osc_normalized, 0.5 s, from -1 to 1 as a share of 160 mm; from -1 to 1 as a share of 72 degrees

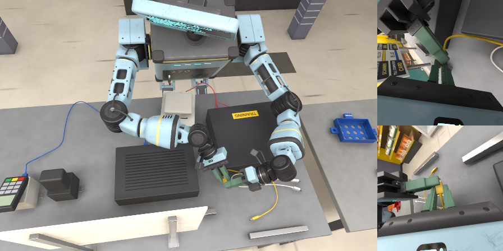R 638 65 115, 63 46 -63, 1 -81 -59, 16. L 662 72 120, 1 -81 -58, 0 58 -81, 8. Base. Camera 922 -155 1012, -51 11 -85, 12 99 5

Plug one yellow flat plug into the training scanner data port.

[0.000, -0.002, 0.000, 0.000, 0.000, 0.000, 1.00, 0.000, -0.002, 0.005, 0.000, 0.000, 0.000, 0.49, 0.000, 0.000, 0.000]
